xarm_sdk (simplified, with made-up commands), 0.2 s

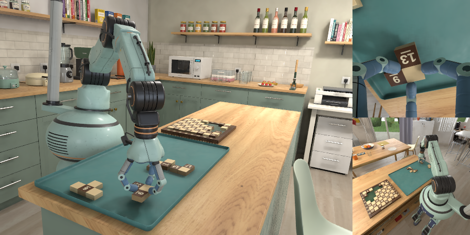R -401 -534 887, -1 -1 -100, 69 -72 0, 36, tips 0 -27 133, 22 13 133, -21 13 133. Base. Camera -940 -890 1245, 87 44 -24, 46 -89 5
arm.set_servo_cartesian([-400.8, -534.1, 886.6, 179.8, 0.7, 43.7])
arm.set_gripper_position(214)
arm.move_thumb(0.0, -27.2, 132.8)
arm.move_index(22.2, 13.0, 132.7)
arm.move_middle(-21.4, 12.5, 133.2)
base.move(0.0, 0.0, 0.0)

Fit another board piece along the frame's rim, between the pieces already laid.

arm.set_servo_cartesian([-357.2, -529.3, 895.6, 179.8, 0.6, 43.8])
arm.set_gripper_position(125)
arm.move_thumb(0.0, -23.1, 131.0)
arm.move_index(17.5, 10.3, 130.4)
arm.move_middle(-16.6, 9.2, 130.1)
